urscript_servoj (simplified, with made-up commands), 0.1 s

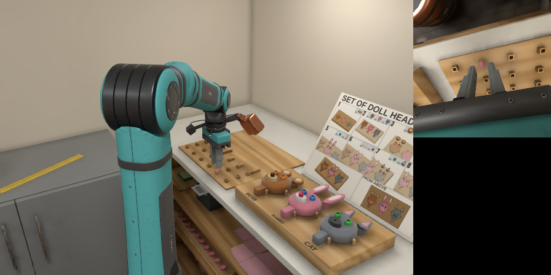R joints -56 -1 115 0 67 47, 368 462 55, 0 0 -100, -17 99 0, 22. Base. Camera -10 -617 666, 28 87 -41, 95 -32 -3
servoj([-0.9849, -0.0233, 2.0011, -0.0019, 1.1645, 0.8180])
rq_move(204)
set_base([0.000, 0.000, 0.0000])

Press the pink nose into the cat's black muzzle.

servoj([-0.9840, -0.0190, 2.0118, -0.0018, 1.1499, 0.8171])
set_base([0.000, 0.000, -0.0004])
